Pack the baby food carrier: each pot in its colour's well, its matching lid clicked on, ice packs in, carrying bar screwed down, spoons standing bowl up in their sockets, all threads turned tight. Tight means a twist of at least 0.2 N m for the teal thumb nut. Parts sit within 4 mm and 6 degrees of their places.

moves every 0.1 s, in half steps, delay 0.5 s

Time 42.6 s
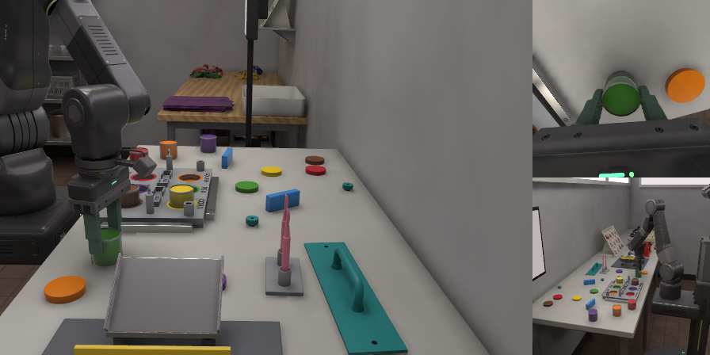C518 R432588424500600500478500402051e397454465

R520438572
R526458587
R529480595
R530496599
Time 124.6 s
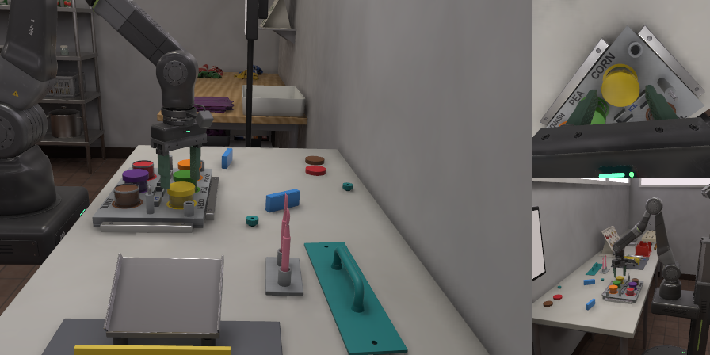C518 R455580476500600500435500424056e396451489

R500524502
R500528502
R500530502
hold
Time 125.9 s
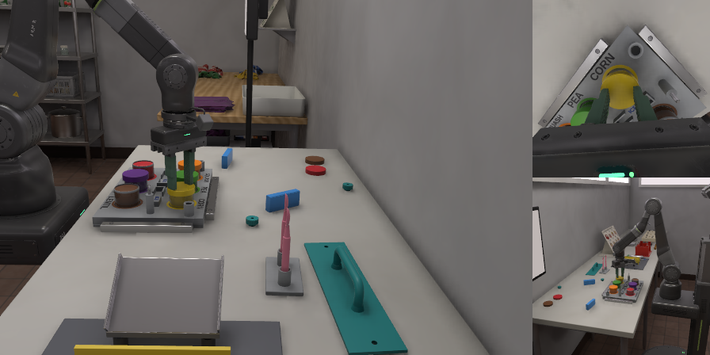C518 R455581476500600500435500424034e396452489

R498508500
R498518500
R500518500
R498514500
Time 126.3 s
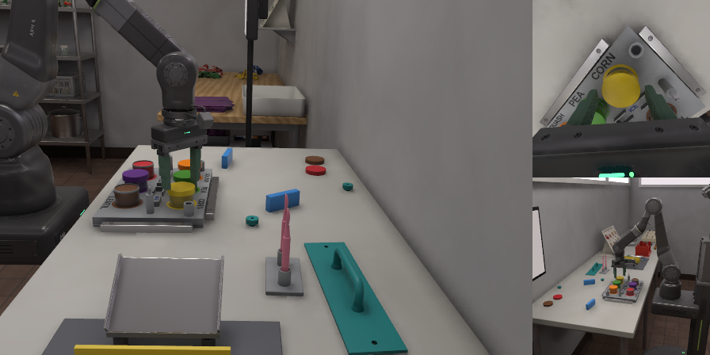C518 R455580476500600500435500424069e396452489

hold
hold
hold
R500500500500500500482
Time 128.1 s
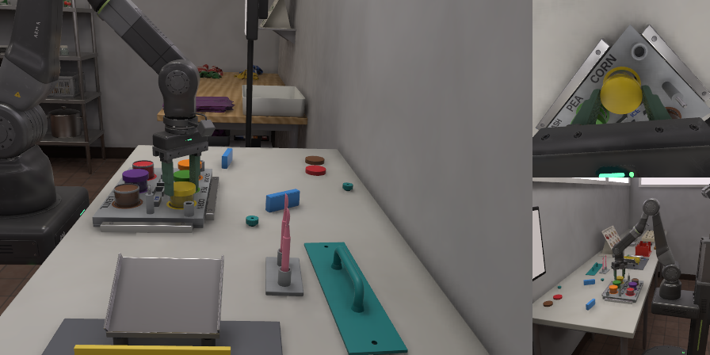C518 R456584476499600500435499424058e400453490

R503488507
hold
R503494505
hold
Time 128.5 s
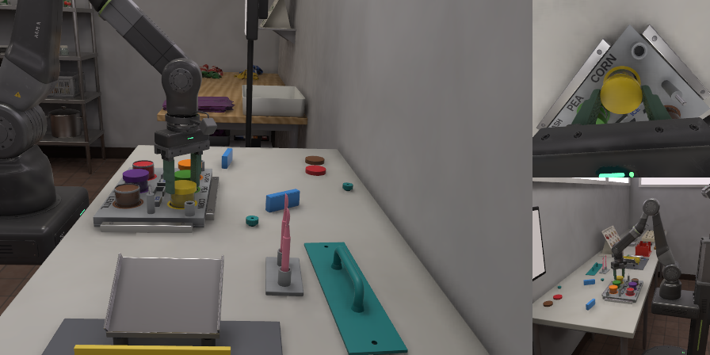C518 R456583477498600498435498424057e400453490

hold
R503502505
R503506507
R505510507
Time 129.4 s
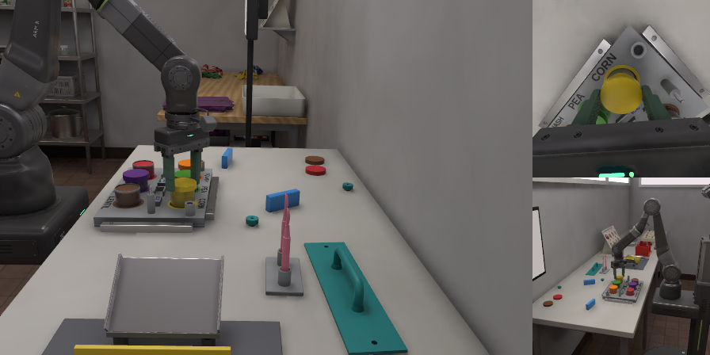C518 R456583477499600499435498424057e400453490

R505484507
hold
hold
R500500500507500495500
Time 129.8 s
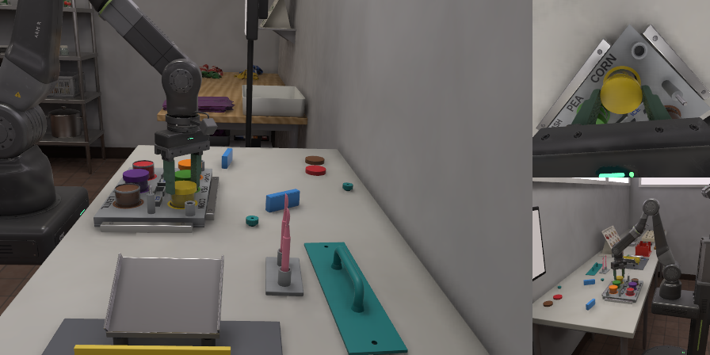C518 R456584477498600498435498424058e400453490

R495504495511500496500
R495506495
R498506498
R498506500500500500500
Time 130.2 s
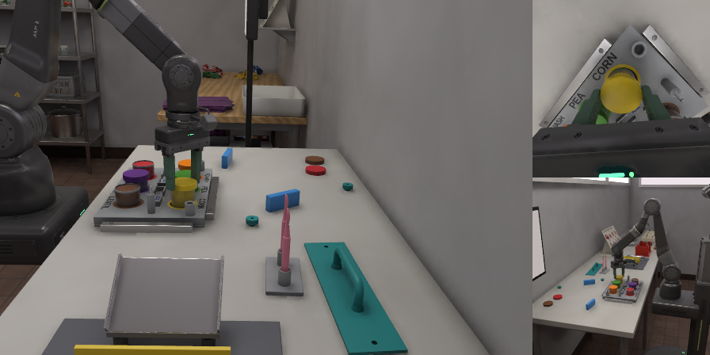C518 R456582477498600498435498424058e399453490

R498506500
hold
hold
hold
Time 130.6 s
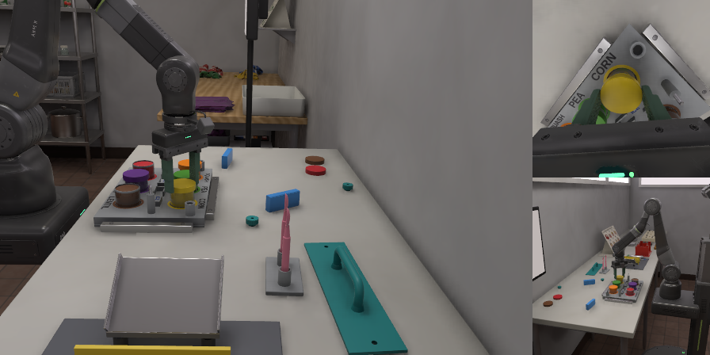C518 R456583477500600503435503424057e399453489

R500500502500500500511
hold
hold
R498500500
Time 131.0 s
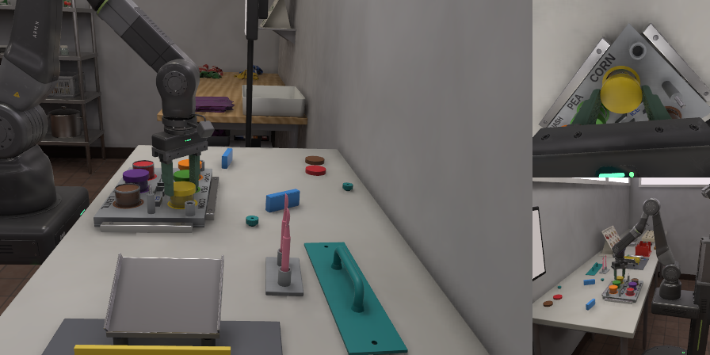C518 R456584476500600503435503424057e400453489

R498498500
R498486500498500500500
R500472500494500499500
R498474500494500499500
R498488500
hold
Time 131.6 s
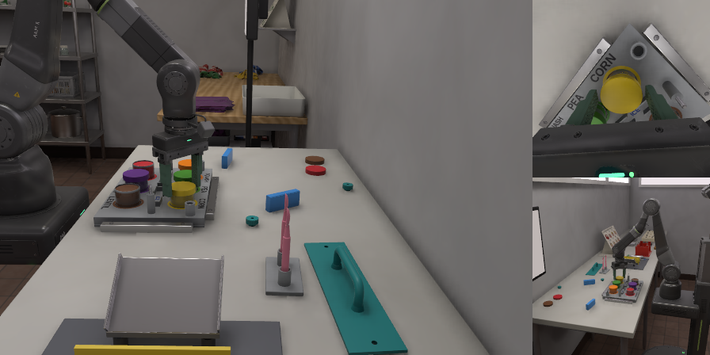C518 R456584477500600503435502424068e400453489

R500500500500500500465
hold
hold
hold
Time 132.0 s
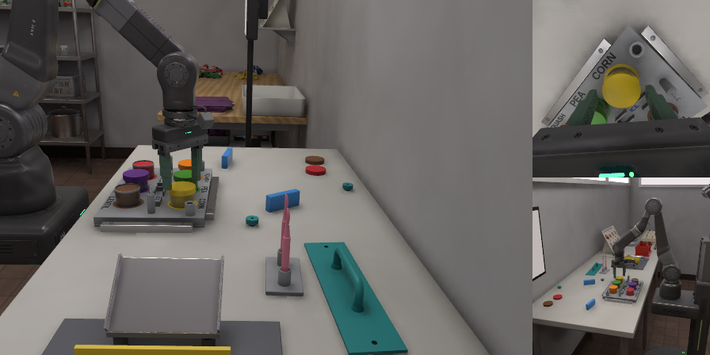C518 R456580477500600500435500424068e396452489

hold
hold
hold
R498506500
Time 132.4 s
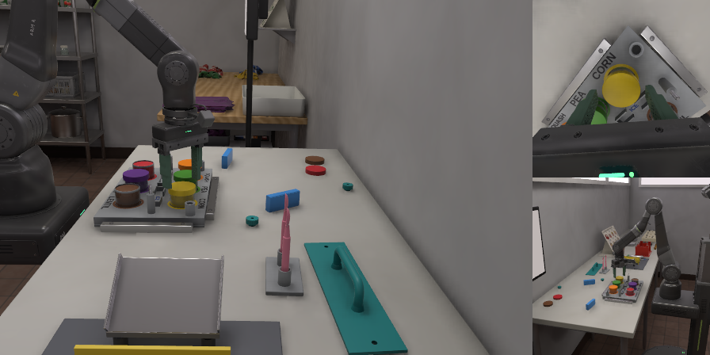C518 R456580477500600500435500424060e396452489

R498518500
R498524500
R498526500
R498530500
hold
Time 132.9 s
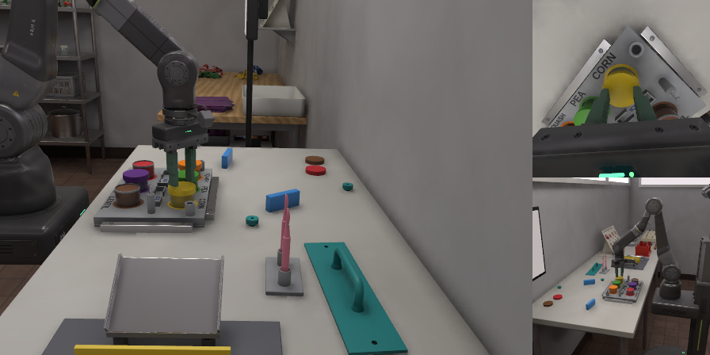C518 R456580477500600500435500424033e396452489

hold
R498536500
R498540500
R502502500500500500500
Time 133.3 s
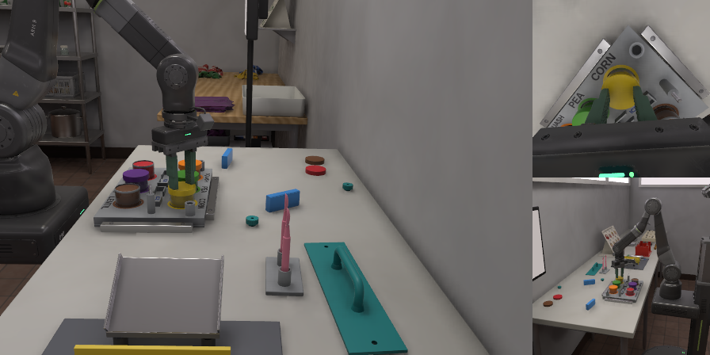C518 R456581476501600500435500424034e398452490

R504502499
hold
hold
hold
R498500502500500500500
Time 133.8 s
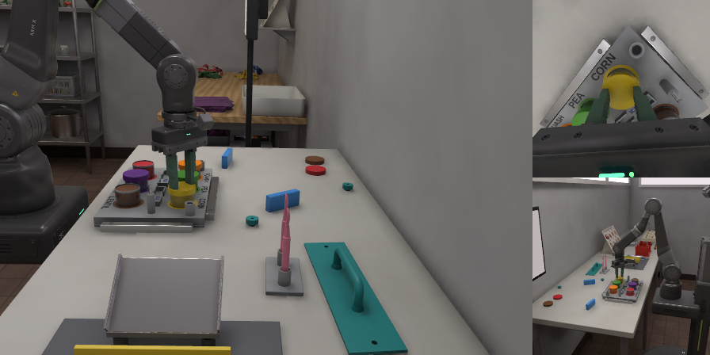C518 R456581477501600500435500424033e397452490

R496496501500500502535
hold
R498496500
R498498500
hold
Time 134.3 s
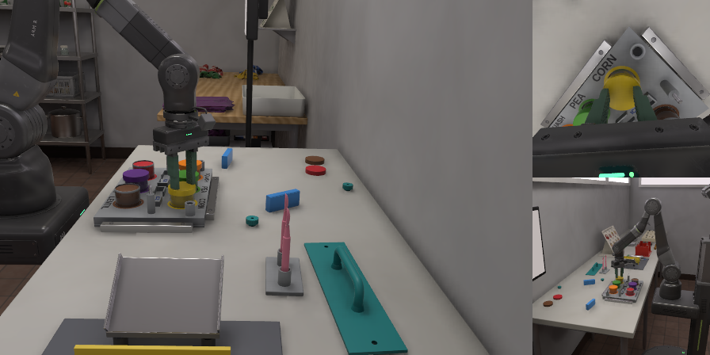C518 R456581476501600500435500424034e397452490

hold
hold
R498508500
R498518500
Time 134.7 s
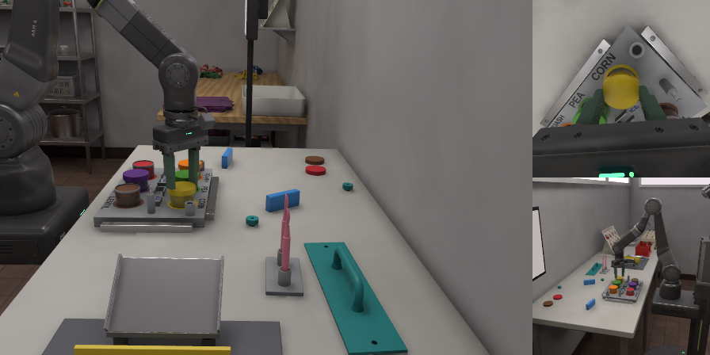C518 R456581477500600500435500424069e397452490

R500518500
R500514500
hold
hold
R498500502500500500481
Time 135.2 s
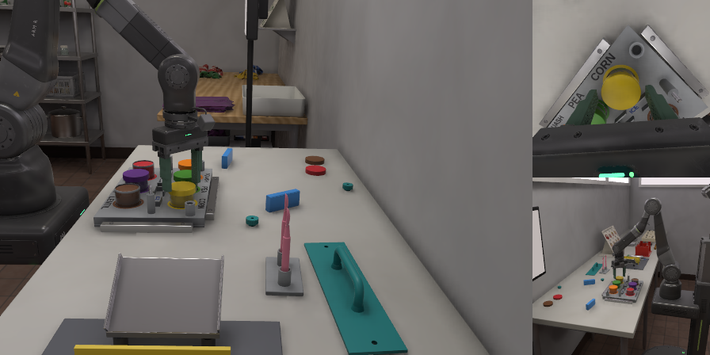C518 R456583476500600500435500424068e399452490

hold
R498500500
hold
hold
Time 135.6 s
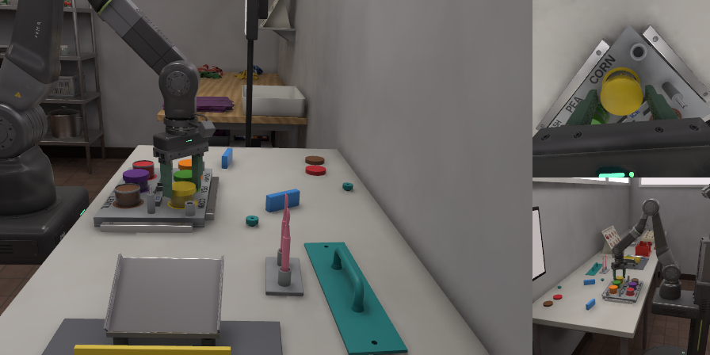C518 R456585477500600500435500424068e400453490

hold
hold
hold
R498480500500500500490
R498458498500498500500
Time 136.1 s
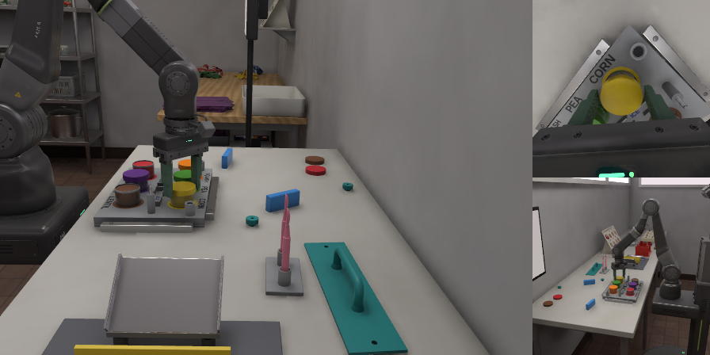C518 R456585477500600500435500424058e401453490

R498444488500492498500
R496440475500482498500
R496456461500474500500
R495478453500468502500
R495494449500464500500
R495498449500464500500
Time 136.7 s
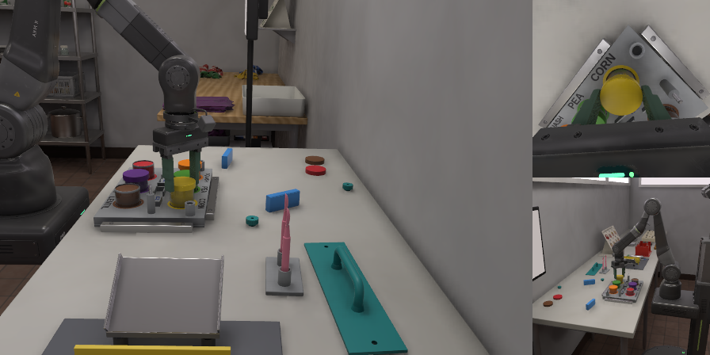C518 R456579476500600500436500423057e394451489

R495500451500464500500
R495500451498464500500
R495500449498464500500
R493502450500466500500
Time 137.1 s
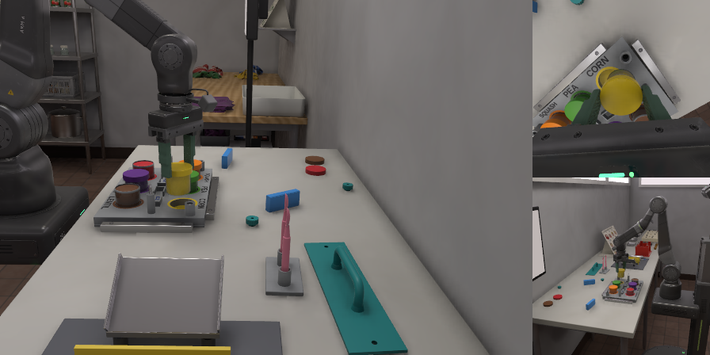C518 R455571467500600500454500411057e390450486

R493518452500466500500
R494534457498468500500
R498550471498480500500
R497558490500492500500
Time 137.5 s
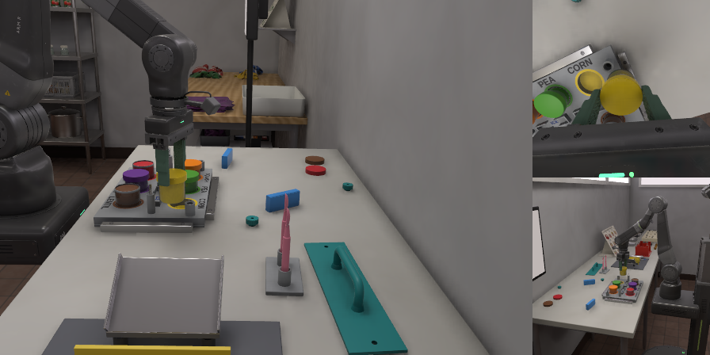C518 R454571456500600500480500402057e392450482

R498548500
R498530502
R498512502
hold
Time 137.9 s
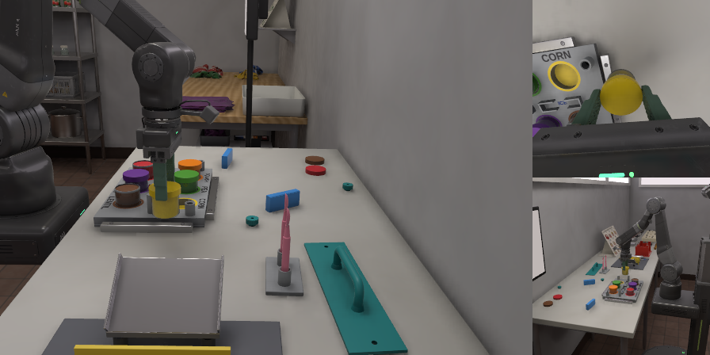C518 R453577446500600500504500400057e398453478

hold
hold
hold
R499498506
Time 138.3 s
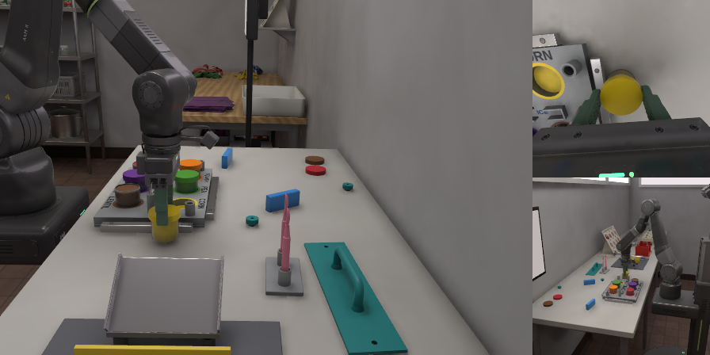C518 R453587445500600500506500400057e404455476

R499498510
R498498512
R496498512
R496496512
R497494510
R497490510
